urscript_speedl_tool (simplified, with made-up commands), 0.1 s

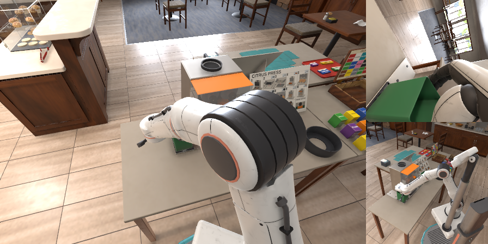R -15 665 566, 51 83 22, -26 -10 96, 104, tips 22 5 177, 34 130 178, 9 131 178, -14 60 80, -31 60 72. Base. Camera 827, 0 74 67, 100 0 0

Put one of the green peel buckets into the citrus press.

speedl(in_tool([0.008, 0.031, 0.011, 0.23, -0.02, -0.16]), a=5)
rq_move(89)
set_thumb([0.000, 0.000, 0.000])
set_index([0.000, 0.000, 0.000])
set_middle([0.000, 0.000, 0.000])
set_ring([0.000, 0.000, 0.000])
set_little([0.000, 0.000, 0.000])
set_base([0.000, 0.000, 0.00])
